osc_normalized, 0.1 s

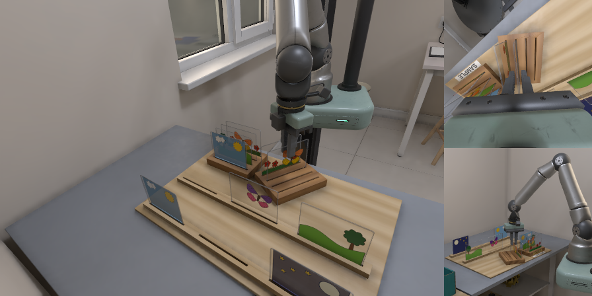R 449 -51 112, 0 0 -100, 77 64 0, 13. Base. Camera 1019 -27 493, -79 -29 -54, -29 95 -9

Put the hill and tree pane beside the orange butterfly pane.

[0.006, 0.002, 0.088, 0.000, 0.000, 0.000, 0.48, 0.000, 0.000, 0.000]
